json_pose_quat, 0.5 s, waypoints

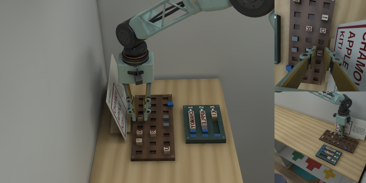R 635 739 935, -1 0 -100, 0 100 0, 29. Base. Camera -440 648 1850, 80 7 -60, 4 -100 -6
{"arm": {"position": [0.635, 0.739, 0.935], "rotation": [0.003, 0.000, -1.000, 0.000], "gripper": 0.029}, "base": [0.000, 0.000, 0.000]}

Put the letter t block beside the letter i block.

{"arm": {"position": [0.635, 0.739, 0.926], "gripper": 0.011}}
